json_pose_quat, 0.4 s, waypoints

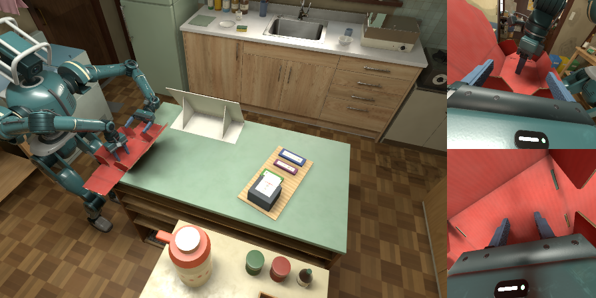R 406 10 876, 13 -1 -99, -26 -96 -2, 52. L 417 150 961, -1 -99 -15, -100 2 -3, 110. Base. Camera 1269 -648 1945, -25 62 -74, 93 37 -1
{"right": {"position": [0.406, 0.010, 0.876], "rotation": [0.002, -0.989, 0.133, -0.066], "gripper": 0.052}, "left": {"position": [0.417, 0.150, 0.961], "rotation": [0.458, 0.524, -0.546, 0.466], "gripper": 0.110}, "base": [0.000, 0.000, 0.000]}

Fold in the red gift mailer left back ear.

{"right": {"position": [0.407, 0.009, 0.873], "rotation": [0.008, -0.989, 0.132, -0.067]}, "left": {"position": [0.413, 0.148, 0.942], "rotation": [0.455, 0.524, -0.546, 0.470], "gripper": 0.109}}
